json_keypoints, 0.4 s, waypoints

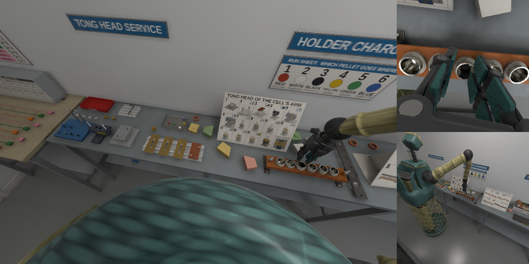R 567 -429 965, -1 -2 -100, -17 -99 2, 28. Base. Camera 121 15 1636, 57 14 -81, 23 -97 0
{"arm": {"points": [568.1, -427.0, 1084.9, 571.3, -405.2, 964.4, 563.2, -453.0, 965.4]}, "base": [0.0, 0.0, 0.000]}

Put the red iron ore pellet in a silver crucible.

{"arm": {"points": [595.9, -280.1, 1105.8, 598.7, -258.5, 985.3, 591.1, -306.4, 986.3]}, "base": [-0.1, 0.0, -0.001]}
